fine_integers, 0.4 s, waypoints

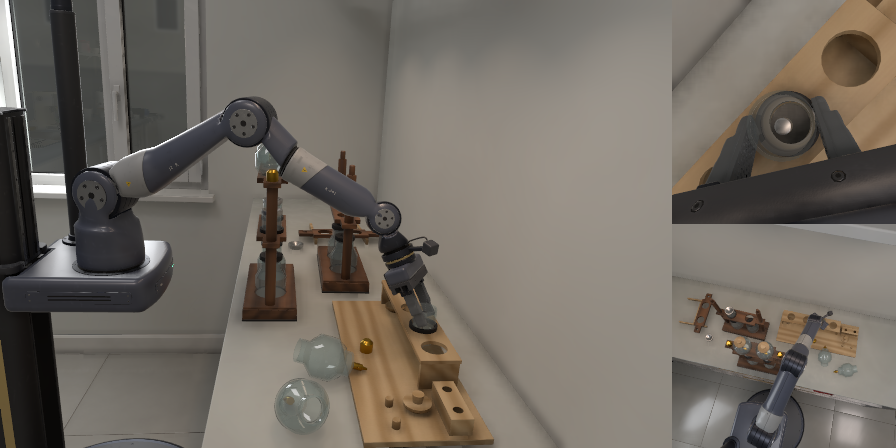R 749 -195 924, 42 -26 -87, -52 -86 0, 50. Base. Camera 438 -1151 1399, 11 95 -28, 99 -10 5
74876,-19519,92365,28034,-7793,7397,4950,0,0,0

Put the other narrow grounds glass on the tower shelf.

74960,-19549,96077,28029,-7796,7425,3951,-1,3,0
